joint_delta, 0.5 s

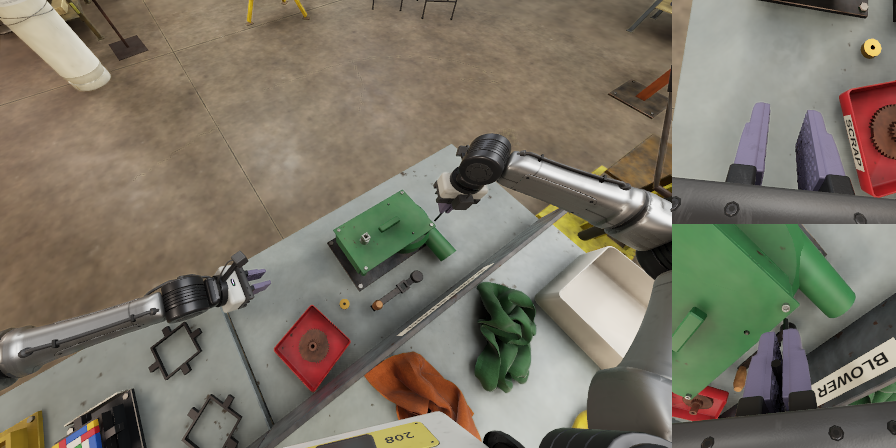R joints 75 66 -82 112 82 -86 -121, 462 -347 240, 0 0 -100, -22 -98 0, 4. L joints 73 63 -111 130 52 -24 9, 372 161 158, 24 -67 -71, -94 -34 0, 24. Torso joints 405. Base. Camera 220 -11 752, 42 -8 -90, -18 -98 0

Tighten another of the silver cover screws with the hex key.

R485497493496486517456496 B500500500
